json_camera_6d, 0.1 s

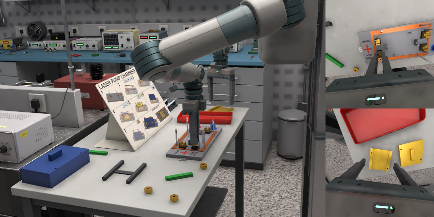R 290 -39 2030, 5 95 30, -76 -15 63, 108. L 122 118 1560, 5 95 29, 37 -29 88, 15. Base. Camera 633, -5 -95 -29
{"right": {"position": [0.290, -0.039, 2.030], "rotation": [-0.647, 0.258, -0.717, -0.760, -0.153, 0.631], "gripper": 0.108}, "left": {"position": [0.122, 0.118, 1.560], "rotation": [-0.929, -0.063, 0.365, 0.367, -0.292, 0.883], "gripper": 0.015}, "base": [0.000, 0.000, 0.000]}

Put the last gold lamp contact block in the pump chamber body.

{"right": {"position": [0.289, -0.039, 2.030], "rotation": [-0.647, 0.258, -0.717, -0.760, -0.153, 0.631], "gripper": 0.108}, "left": {"position": [0.123, 0.123, 1.561], "rotation": [-0.930, -0.061, 0.361, 0.363, -0.292, 0.885], "gripper": 0.008}, "base": [0.000, 0.000, 0.000]}
